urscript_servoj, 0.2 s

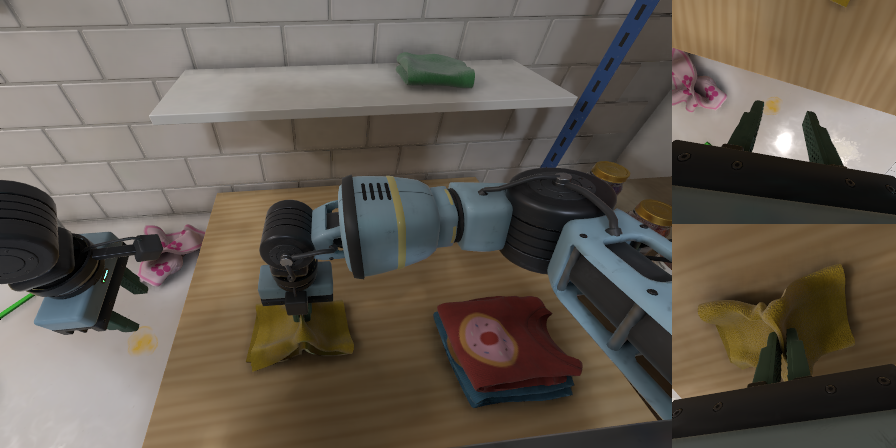R joints 100 9 -97 94 -99 82 87, 421 26 904, 0 0 -100, -2 -100 0, 8. L joints 101 64 -83 131 77 -88 -23, 405 269 1000, 21 1 -98, -98 -1 -21, 46. Torso joints 471. Base. Head -6 45. Camera 151 -8 1393, 71 -7 -70, -10 -99 0
servoj([1.7436, 0.1573, -1.7013, 1.6355, -1.7207, 1.4256, 1.5212]) # right
rq_move(236) # right
servoj([1.7587, 1.1122, -1.4521, 2.2778, 1.3406, -1.5350, -0.3959]) # left
rq_move(148) # left
set_torso([0.471])
set_base([0.000, 0.000, 0.0000])
set_head([-0.1011, 0.7790])

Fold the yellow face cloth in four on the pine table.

servoj([1.7730, 0.1607, -1.6758, 1.6466, -1.6886, 1.4560, 1.5216]) # right
rq_move(240) # right
